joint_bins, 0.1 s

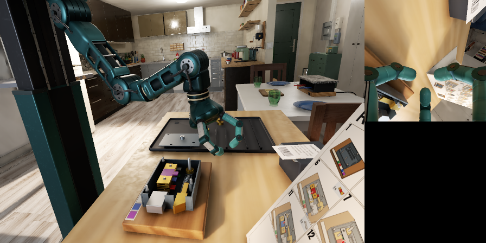R joints 14 36 78 5 -110 30, 636 -167 899, 54 -39 -75, 51 -56 66, 32, tips 0 -25 137, 21 12 136, -21 12 136. Torso joints 664. Base. Camera 698 -647 1154, -32 89 -33, 95 32 -7

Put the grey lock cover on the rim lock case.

124 124 132 117 127 102 56 128 128 128 128 128 128 128 128 128 128 128 128 128
